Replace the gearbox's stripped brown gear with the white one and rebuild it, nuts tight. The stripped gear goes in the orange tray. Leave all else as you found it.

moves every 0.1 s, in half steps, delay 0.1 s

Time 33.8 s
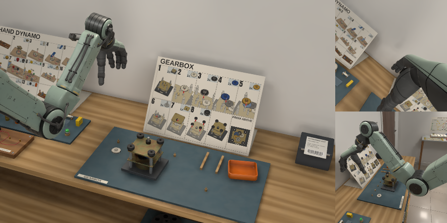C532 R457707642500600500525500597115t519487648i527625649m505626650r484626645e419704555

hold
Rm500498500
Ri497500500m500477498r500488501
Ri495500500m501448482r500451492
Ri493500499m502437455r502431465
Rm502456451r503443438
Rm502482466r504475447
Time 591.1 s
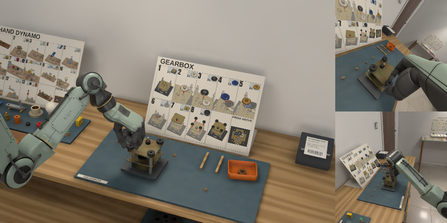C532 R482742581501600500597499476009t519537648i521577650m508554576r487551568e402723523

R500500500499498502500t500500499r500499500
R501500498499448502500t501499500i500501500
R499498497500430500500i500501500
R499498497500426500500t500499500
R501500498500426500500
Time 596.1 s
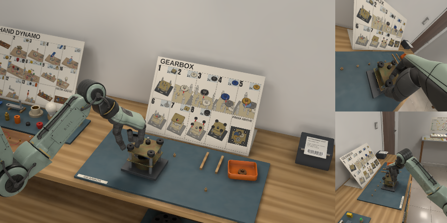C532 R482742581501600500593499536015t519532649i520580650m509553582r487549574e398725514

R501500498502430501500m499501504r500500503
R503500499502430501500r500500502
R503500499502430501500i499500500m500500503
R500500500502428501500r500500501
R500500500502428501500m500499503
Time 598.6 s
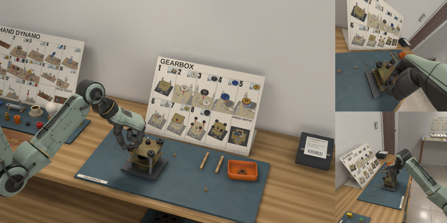C532 R482743581501600501599499516008t519537648i521577650m508554576r487552567e399725516

R499498502498572499500t502507498i501492498
R499498502498572499500t500501500i500499500
R499496502500546500500t500499500i500501500
R500498500499488502500
R501498498499444502500t500499500i500500499
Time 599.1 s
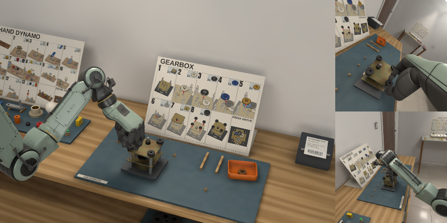C532 R481743581502600500590499456011t519536648i521578650m508554576r487552567e404721528

R499498497500428500500t500499500i500501500
R499500497501426498500t500499500i500502500
R501500498501426498500
R500500500500428500500t500498500m500499502r500499502
R500500500502428501500t500498500i499500500m500499506r500498506
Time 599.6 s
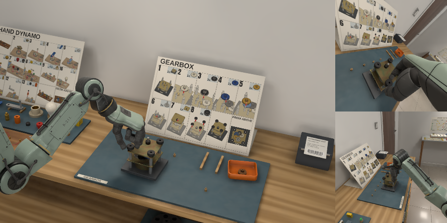C532 R482742580501600500598499517013t519534648i521580650m508554576r487552567e399725516

R501500498503430499500t500498500i499500500m500498509
R501500498503432499500t500498500m500499509r500499507
R500500500502430501500r500499506
R502500501502428501500r500499505
R503500499502428501500m500501502r500499503
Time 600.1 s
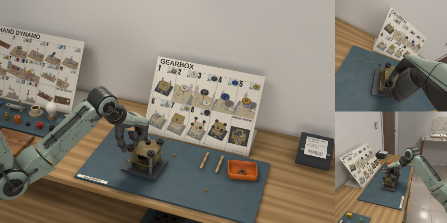C532 R482742580501600501566499575015t519532648i520581650m508552587r487549576e401725512

R503500499502428501500
R503500499502428501500t501502500i500499500m500500502r500500501
R500500500499428502500t500504500i500496500
R500498500499428502500
R502498501502428501500t500503500i500499500
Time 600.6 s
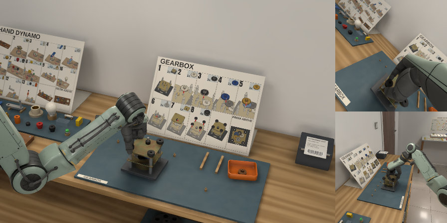C532 R482743580500600502502498600013t519533648i520580650m508552589r487549579e415721516

R502500501502446501500t500499500i500499500
R501500498499504502500t501503499i501494498m500500499r500500499
R498498499497552501500t501509498i502488497m500500496r500500496
R497498498500570500500t501513497i502485496
R497498498500574500500m500500496r500500496
